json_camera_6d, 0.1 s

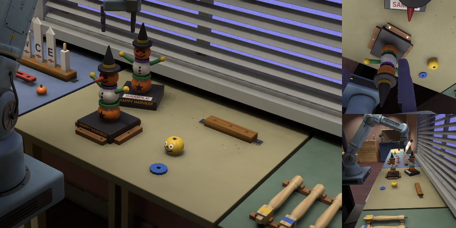R -116 -249 1642, -5 88 46, 99 0 12, 72. Camera 817, 5 -88 -46
{"arm": {"position": [-0.116, -0.249, 1.642], "rotation": [-0.104, -0.466, 0.879, 0.993, -0.004, 0.116], "gripper": 0.072}}

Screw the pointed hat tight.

{"done": true}
